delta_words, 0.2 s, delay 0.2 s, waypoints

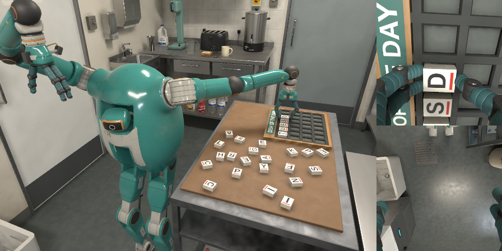R -448 292 797, 0 100 0, 91 0 -42, 126, tips 0 -75 146, 12 74 147, -12 74 147. L 503 632 1284, 2 100 -1, 93 -2 -36, 36, tips 0 27 146, 12 -27 147, -12 -26 147. Base. Camera 679, -1 47 88, 100 2 0

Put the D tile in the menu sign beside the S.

R right 0 tipaway 0 L up 2 tipaway 0 open 9t500505500i500495500m500495500 B501500500
